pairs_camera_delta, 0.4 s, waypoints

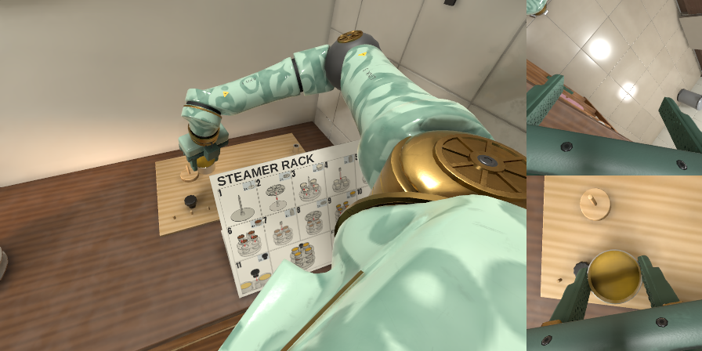R -162 -39 678, -20 46 87, 80 -44 41, 54. L -373 243 158, -13 95 27, -55 15 -82, 110. Base. Head -53 46. Camera 610, 0 -70 -72

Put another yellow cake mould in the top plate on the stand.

R: position x=-48 y=+25 z=-66 rotation rx=-0.1 ry=-2.0 rz=-2.5 grip=-6 | L: position x=-1 y=+0 z=+0 rotation rx=+0.9 ry=-0.2 rz=+0.1 | base forward=+0 left=+0 turn_left=+0.0
